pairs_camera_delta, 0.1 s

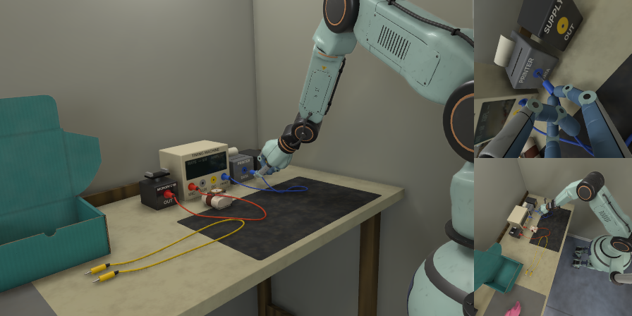R 69 42 1224, -48 52 71, 47 83 -29, 14, tips 0 27 99, 10 5 145, -7 4 142. Base. Camera 391, -5 -97 -24

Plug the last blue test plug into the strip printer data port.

position x=-5 y=+1 z=+4 grip=-14 thumb thumb_x=+0 thumb_y=+0 thumb_z=+0 index index_x=-8 index_y=-1 index_z=-4 middle middle_x=+7 middle_y=+0 middle_z=-3 | base forward=+0 left=+0 turn_left=+0.0
